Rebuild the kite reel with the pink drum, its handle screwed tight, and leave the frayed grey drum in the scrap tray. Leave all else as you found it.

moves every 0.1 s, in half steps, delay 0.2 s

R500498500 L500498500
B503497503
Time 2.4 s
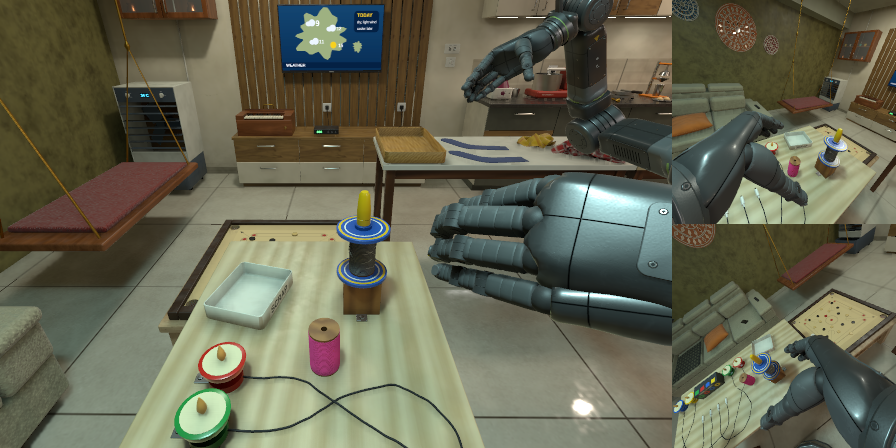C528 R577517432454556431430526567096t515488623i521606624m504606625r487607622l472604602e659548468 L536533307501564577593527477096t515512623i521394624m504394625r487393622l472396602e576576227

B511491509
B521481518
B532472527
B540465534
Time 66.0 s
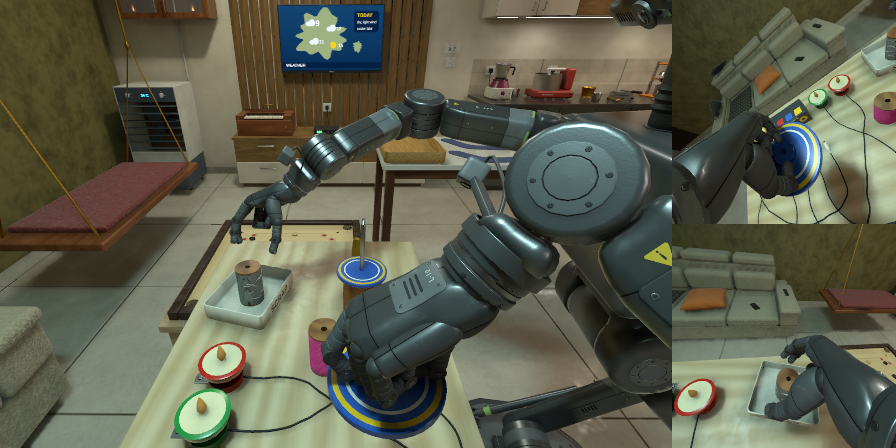C528 R461587398479587455409500541074t515502624i524591625m506591625r490540566l478539560e551535464 L511568305500600501600500505018t517477607i517432608m506455562r490457556l478458551e580552248

R577490423500490500500
R578506423500490500500
R578524423499492497500
R575534426498492499500
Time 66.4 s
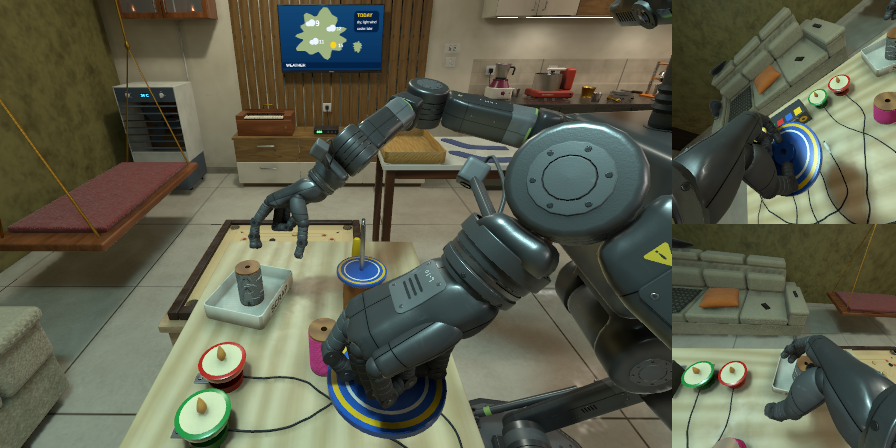C528 R474583384481587454407499536074t515502624i524591625m506591625r490540566l478539560e551532463 L511568305500600501600500505018t517477607i517432608m506455562r490457556l478458551e579552249

R569548430500492500500
R563554438500492500500
R546552457
R528544477500496500500e493520481
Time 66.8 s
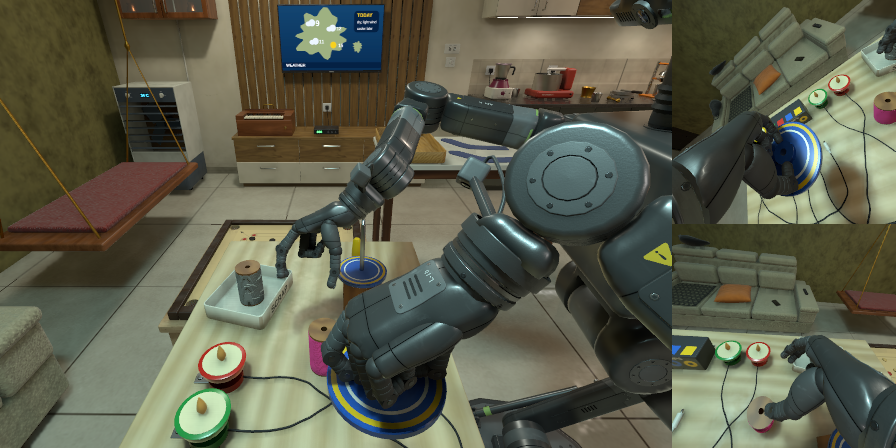C528 R488589369484587453405499531074t515502624i524591625m506591625r490540566l478539560e549534457 L511568305500600501600500505018t517477607i517432608m506455562r490457556l478458551e579552249

R509526495500498500500
R504510500
hold
hold
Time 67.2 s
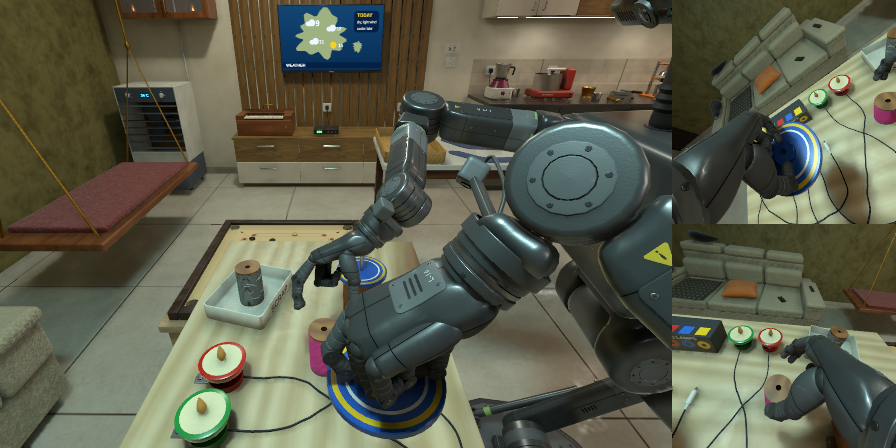C528 R495598363486587452404500528074t515502624i524591625m506591625r490540566l478539560e547538453 L511568305500600501600500505018t517477607i517432608m506455562r490457556l478458551e579552249

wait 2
R501518503t500502500i500499500m500499500
R501538503t500507500i500496500m500496500r500500499l501500499
R502556501t500502500i500499500m500499500r500501500l501500500
R502556501t500507500i500496500m500496500r500501499l500500499
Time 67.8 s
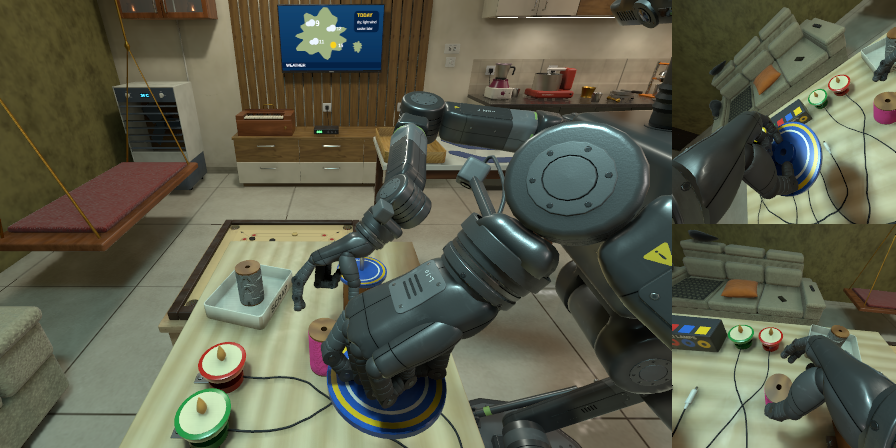C528 R494599363486587452404500528074t515502624i524591625m506591625r490540566l478539560e547539453 L511568305500600501600500505018t517477607i517432608m506455562r490457556l478458551e579552249

R504552502t500501500i500498500m500498500r500500501l500500501
R504542502t500507500i500492500m500492500
R502524501t500510500i500488500m500488500
Rt500505500i500493500m500492500
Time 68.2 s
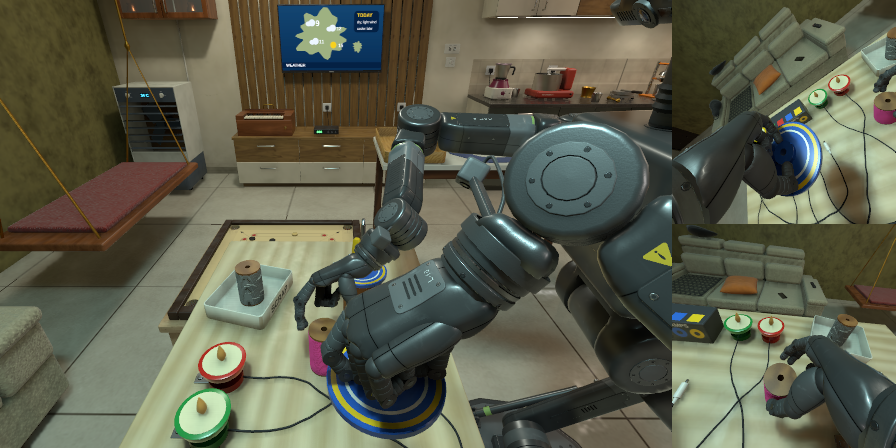C528 R495612363486587452404500528063t515508624i524587625m506587625r490540566l479539560e546547452 L511568305500600501600500505018t517477607i517432608m506455562r490457556l478458551e579552249

Rt500505500i500498500m500499500r500500499l500500499
Rt501511499i500497500m500498499r500500497l500500497 Lt499490496
Rt501516498i499495500m500496499l501500497
Rt501514498i499494499m500495499r500500497
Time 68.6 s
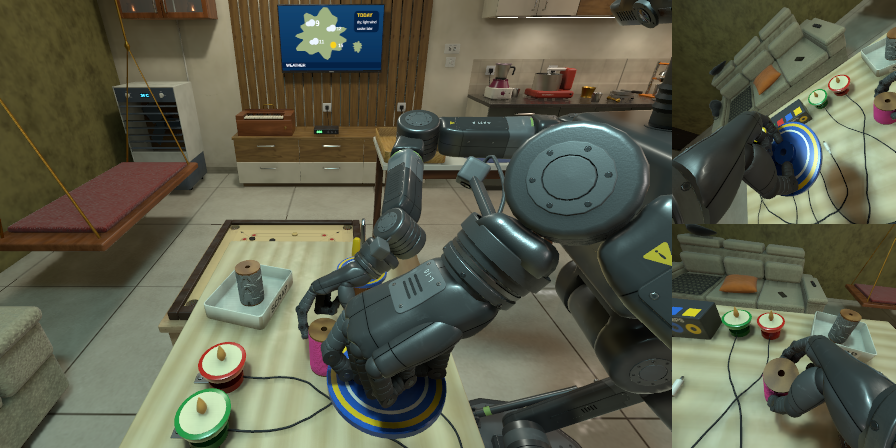C528 R494614363486587452404500528050t515514625i524580626m506580625r490540565l478539559e546548452 L511568305500600501600500505018t517477607i517432608m506455562r490457556l478458551e579552249

Rt501515497i499490498m500491498r500500497l501501497
Rm500490498
Ri499490499r500500497l500500498
R503484503t501516498m500492499r500501497l500500498
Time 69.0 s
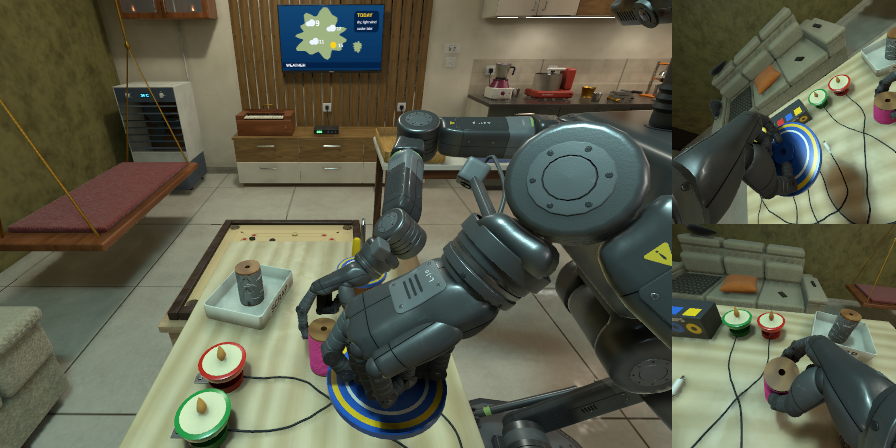C528 R494614363486587452404500528049t515515624i524579625m506579625r490540562l479540556e546548452 L511568305500600501600500505018t516476607i517431608m506455562r490457556l478458551e579552249

R503460503
R504432506500502500500t501517498r500501497l500501498
R505412509500504500500
R509398515500506500500
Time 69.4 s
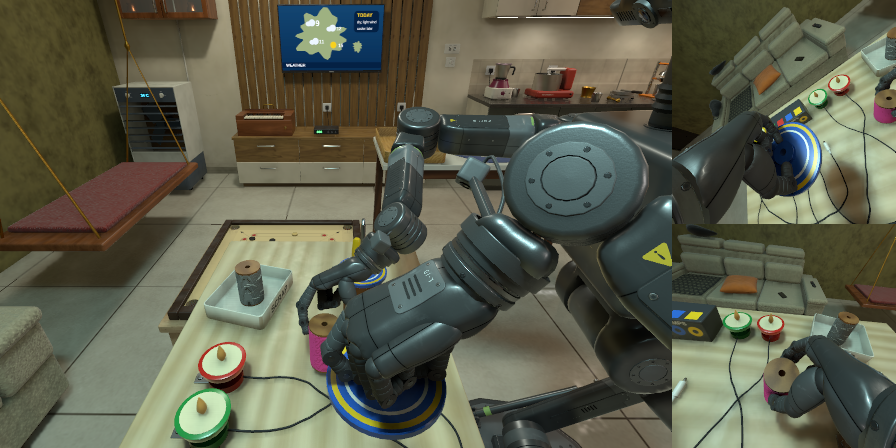C528 R495610363486587452404500528049t515515624i524578625m506579625r490541559l479540553e546547452 L511568305500600501600500505018t516476607i517431608m506455562r490457556l478458551e579552249

R510386518500506500500i500492499r500501499l500501498e513424515
R511382518500506500500
R511378520500508500500
R513382525500508500500i499492499r499501499
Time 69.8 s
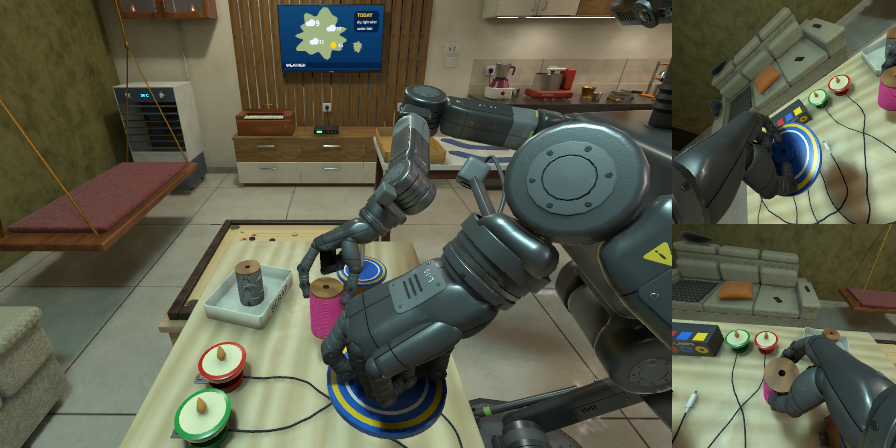C528 R496590366484587453405500532048t515515624i524579625m506579625r490541557l478541551e548535455 L511568305500600501600500505018t516476607i517431608m506455562r490457556l478458551e579552249

R515382531500508500500
R521392542500508500500
R528400559500508500500
R537420578
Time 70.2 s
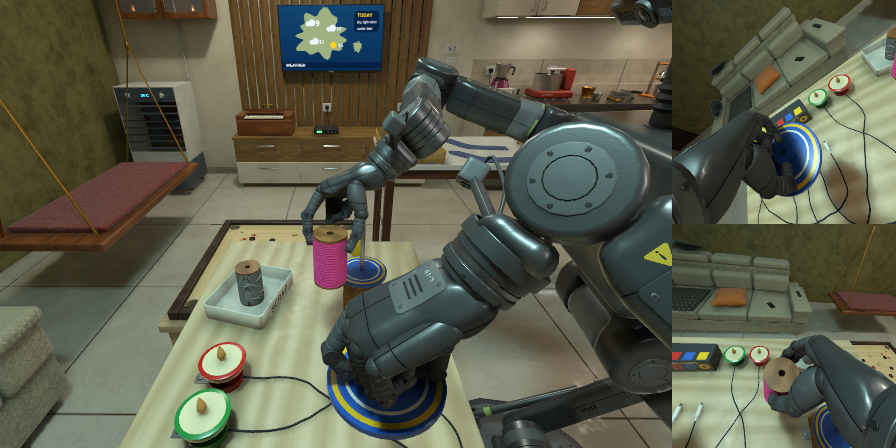C528 R498564372481587454407500538048t515515624i524579625m506579625r490542556l478542551e554518461 L511568305500600501600500505018t516476607i517431608m506455562r490457556l478458551e579552249

R543446594
R547470605
R547486609e566506598
R543500599e564514588
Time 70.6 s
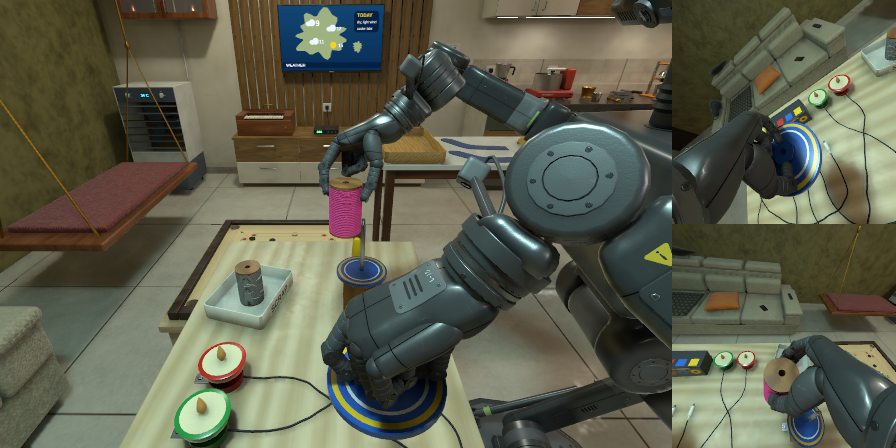C528 R505553386480587454408500540048t515515624i524579625m506579625r490542556l478542551e561514472 L511568305500600501600500505018t516476607i517431608m506455562r490457556l478458551e579552249

R537510578e554518570
R525520551e535518544
R514528528
R504526511
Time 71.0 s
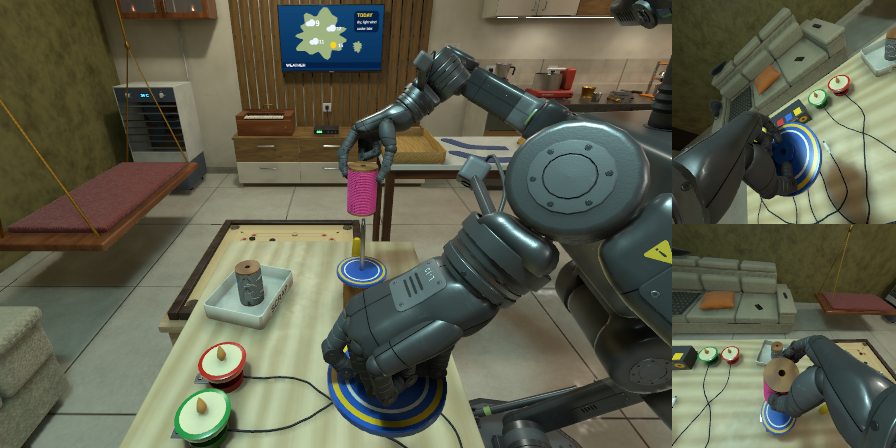C528 R513554405480587454408500540048t515515624i524579625m506579625r490542556l478542551e575517491 L511568305500600501600500505018t516476607i517431608m506455562r490457556l478458551e580552248

R501514503
hold
hold
hold
